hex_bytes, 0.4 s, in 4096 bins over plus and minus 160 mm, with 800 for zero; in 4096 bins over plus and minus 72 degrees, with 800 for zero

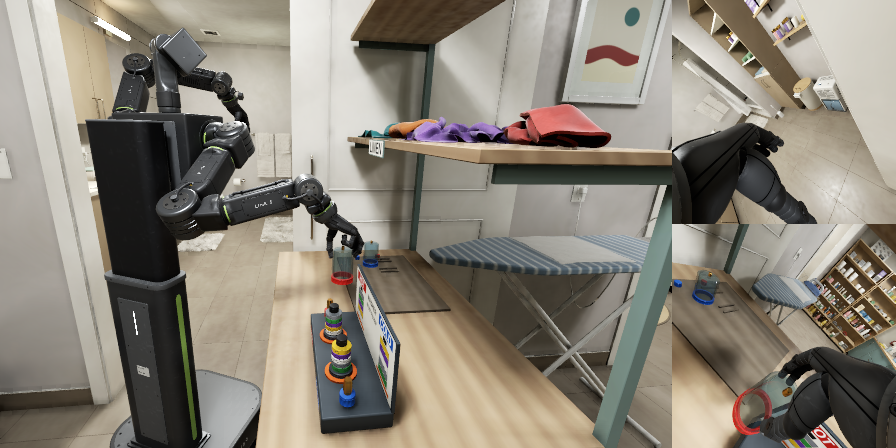R 26 306 804, 0 100 1, 97 0 26, 50, tips 13 8 105, 20 71 106, 5 70 105, -9 35 47, -18 35 42. L -406 0 1449, 0 100 0, -31 0 -95, 81, tips 13 10 103, 18 -89 104, 3 -90 105, -11 -90 102, -24 -88 86. Base. Camera 493, 1 27 96, 100 -2 0

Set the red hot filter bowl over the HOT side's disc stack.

43564C71280A8028E28EC8008008008008008008008008008008008008008008007FE8047FE800800800000800800800800800800800800800800800800800800800800800800
